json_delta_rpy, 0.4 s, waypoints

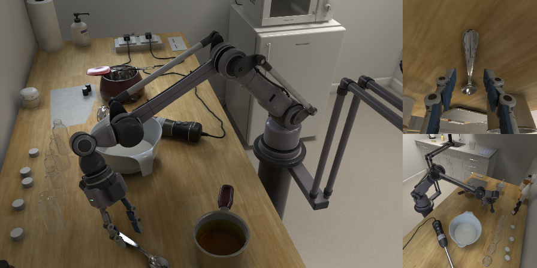R 500 264 44, -27 36 -89, -79 -62 -1, 42. Camera 460 818 736, -19 -77 -60, -97 23 0

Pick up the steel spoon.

{"arm": {"position": {"x": -0.5, "y": 0.8, "z": -23.6}, "rotation": {"roll": -0.3, "pitch": 0.1, "yaw": 0.4}, "grip": 0.26}}
